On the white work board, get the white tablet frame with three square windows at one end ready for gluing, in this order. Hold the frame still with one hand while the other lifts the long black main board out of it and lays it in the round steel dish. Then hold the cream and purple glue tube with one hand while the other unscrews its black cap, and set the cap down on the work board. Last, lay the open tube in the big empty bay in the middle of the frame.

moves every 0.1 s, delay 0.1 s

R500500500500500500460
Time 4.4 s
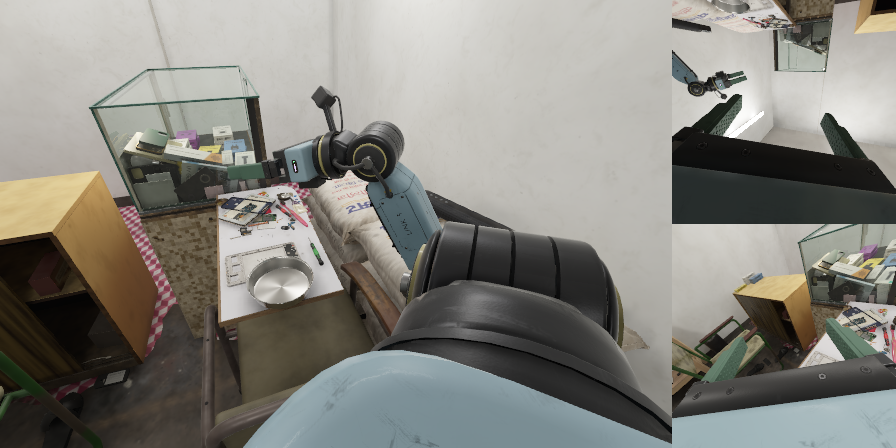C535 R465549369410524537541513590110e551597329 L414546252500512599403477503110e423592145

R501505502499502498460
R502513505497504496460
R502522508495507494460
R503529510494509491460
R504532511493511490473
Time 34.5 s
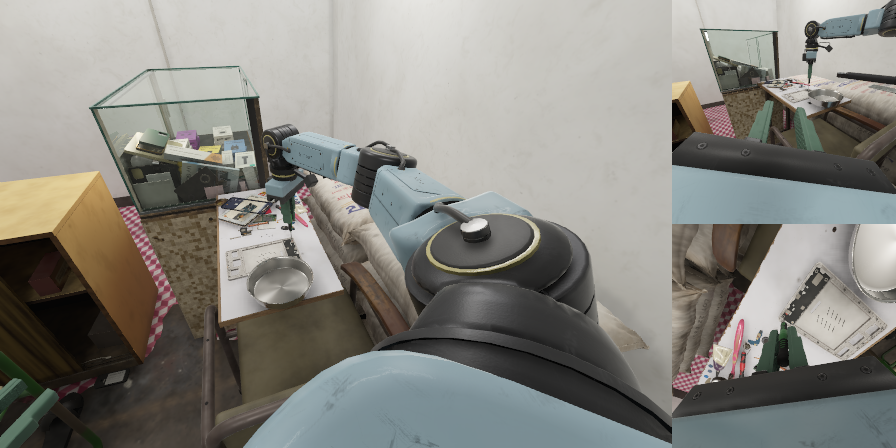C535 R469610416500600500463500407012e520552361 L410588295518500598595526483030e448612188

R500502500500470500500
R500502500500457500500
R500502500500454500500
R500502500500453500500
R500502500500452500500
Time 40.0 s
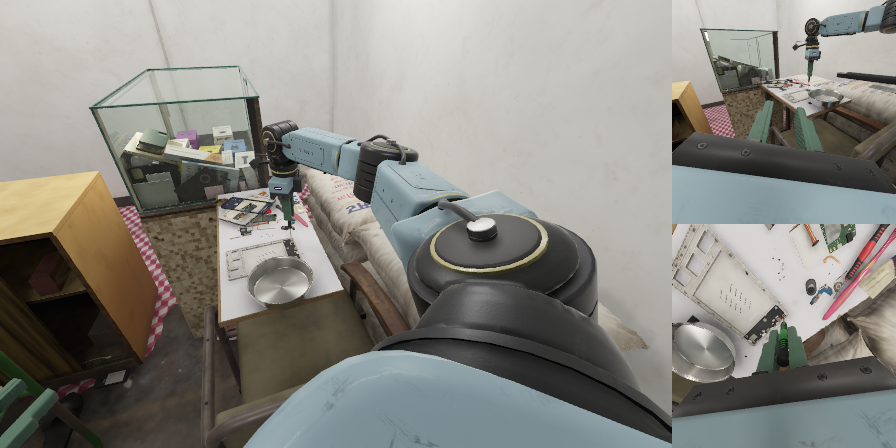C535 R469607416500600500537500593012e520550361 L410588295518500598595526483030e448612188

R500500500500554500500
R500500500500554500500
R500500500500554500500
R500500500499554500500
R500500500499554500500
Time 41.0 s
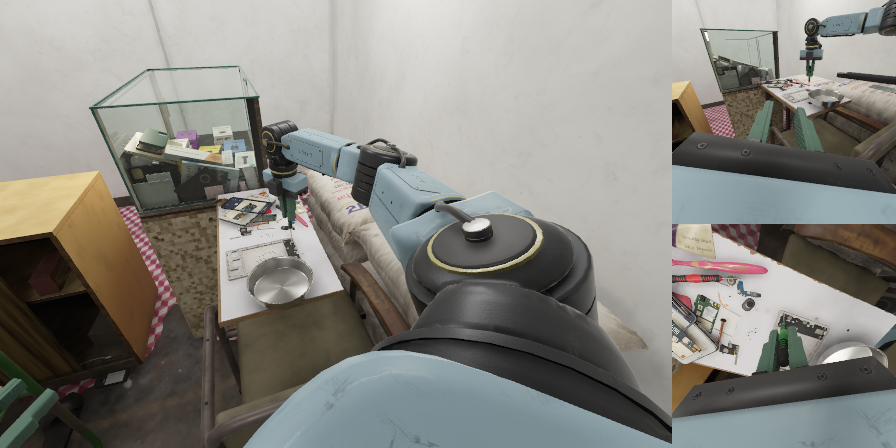C535 R469608416501600500566500425012e520551361 L410588295518500598595526483030e448612188

R500500500499554500500
R500500500500554500500
R500500500500554500500
R500500500500550500500
R500500500500531500500
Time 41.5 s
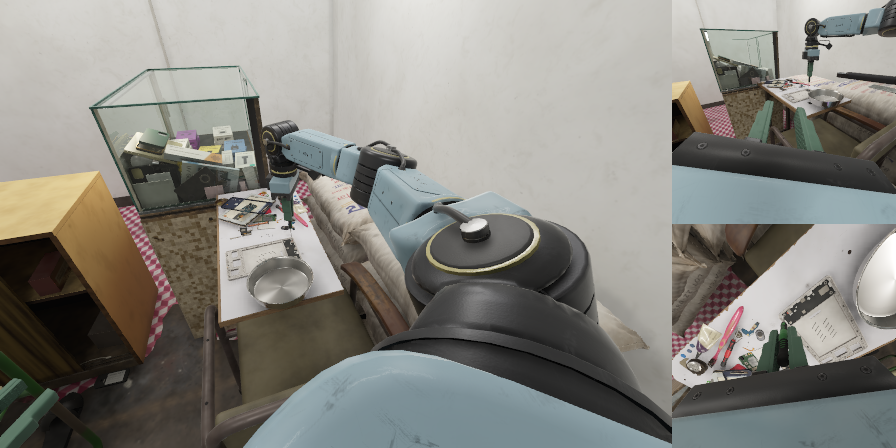C535 R469608416500600500467500406012e520552361 L410588295518500598595526483030e448612188

R500500500500511500500
hold
hold
hold
R500503499
R500506499
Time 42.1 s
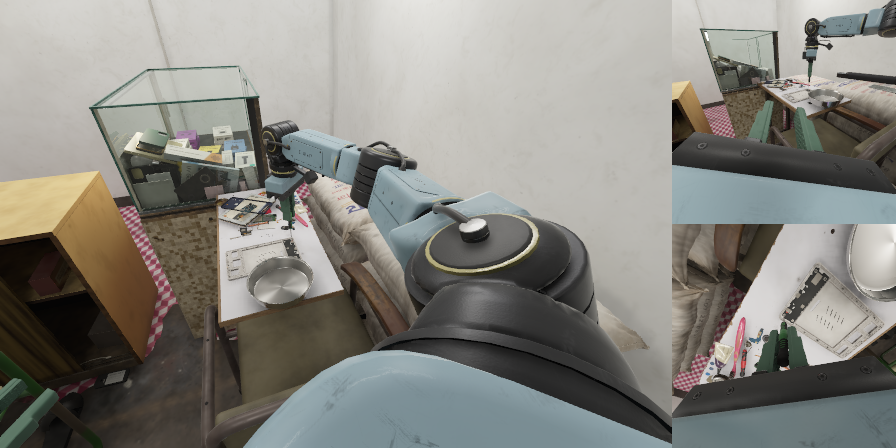C535 R469608416500600500463500407012e520552361 L410588295518500598595526483030e448612188

R500505500
R500503500
R500502500
R500502500
hold
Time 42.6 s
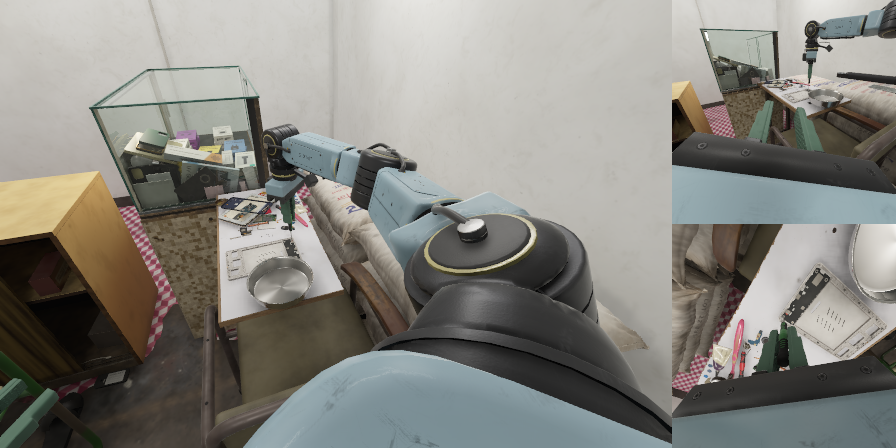C535 R469610416500600500463500407012e520553361 L410588295518500598595526483030e448612188

hold
hold
R500501500
R500499500
hold
R500500500
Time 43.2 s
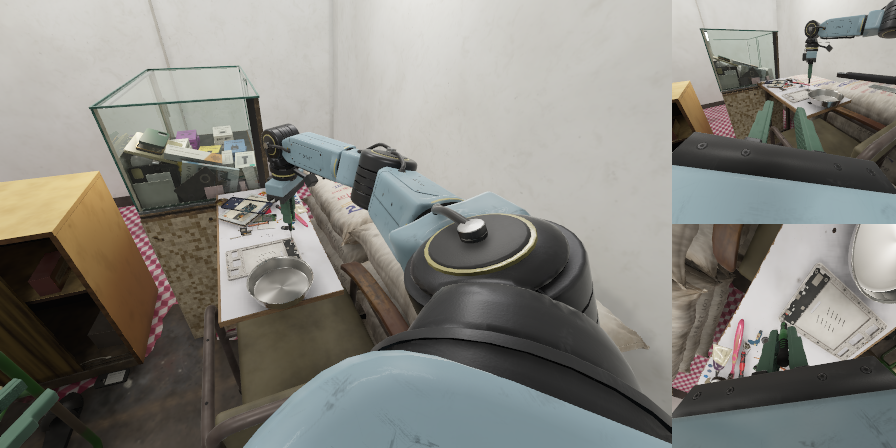C535 R469609416500600500463500407012e520553361 L410588295518500598595526483030e448612188

R500501500
hold
R500501500
hold
hold
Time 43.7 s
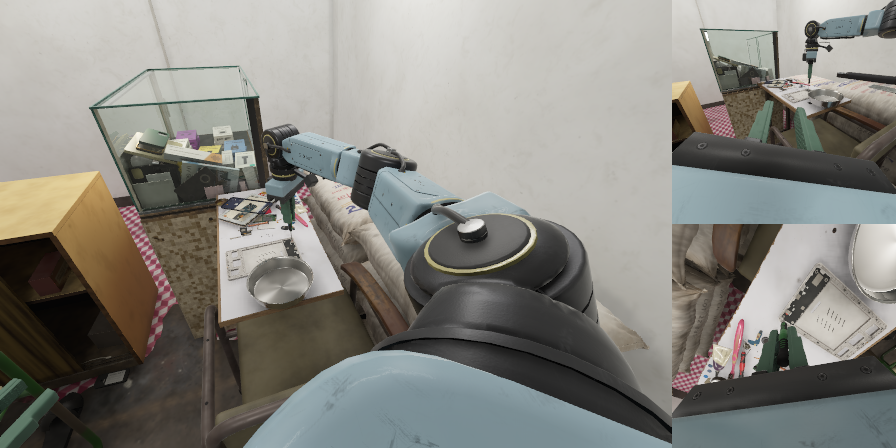C535 R469610416500600500463500407012e520553361 L410588295518500598595526483030e448612188

R500502500
R500501501
R499499501
hold
hold
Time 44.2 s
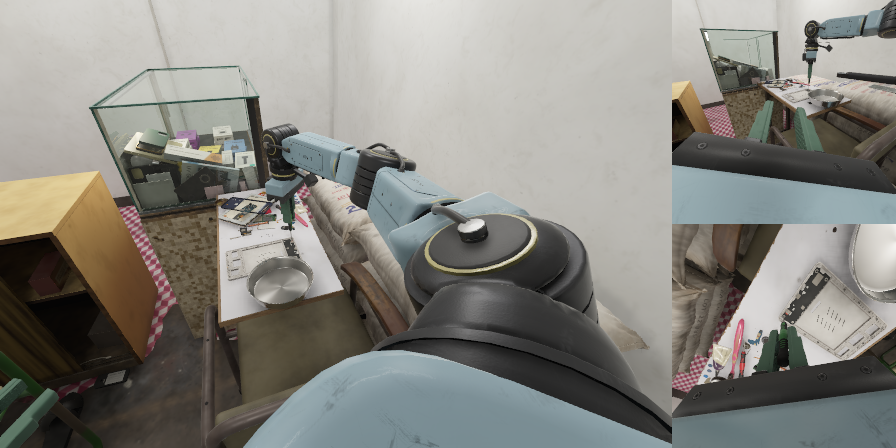C535 R469609416500600500463500407012e519553361 L410588295518500598595526483030e448612188

R500501500
R500502500
hold
hold
R500500500
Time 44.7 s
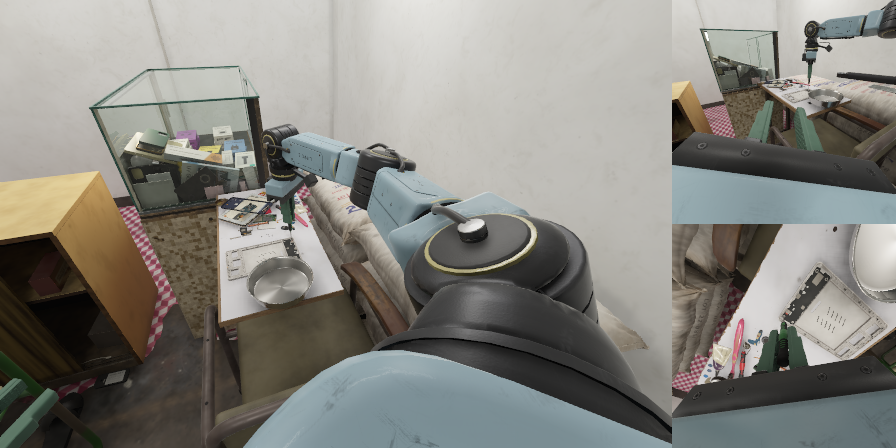C535 R469610416500600500463500407012e519553361 L410588295518500598595526483030e448612188

R500498500
hold
R500500500
R500502500
R500503500
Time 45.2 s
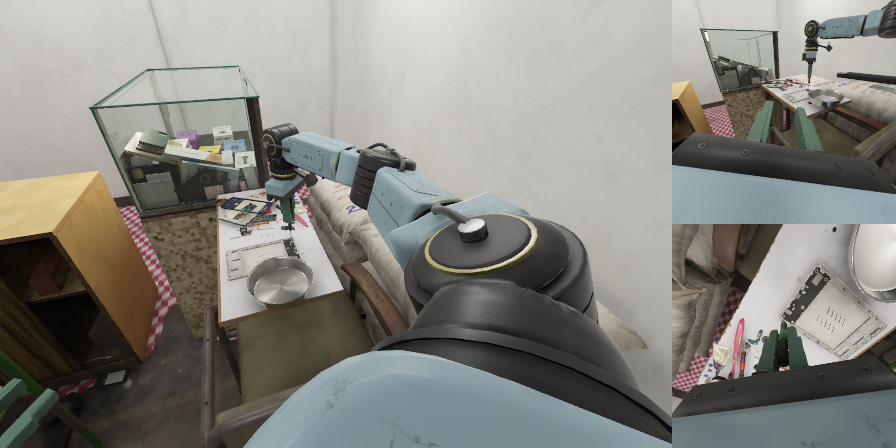C535 R469610416500600500463500407012e520553361 L410588295518500598595526483030e448612188

hold
hold
R500502500500490500500
R500502500500471500500
R500502500500457500500
R500502500500453500500
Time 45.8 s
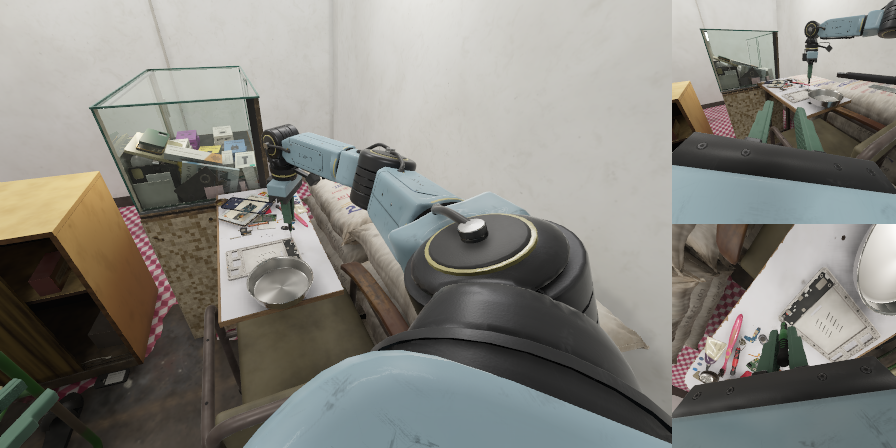C534 R469610416500600500490500400012e519553361 L410588295518500598595526483030e448612188

R500502500500453500500
R501502500500453500500
R500502500500452500500
R500502500501452500500
R500502500501453500500
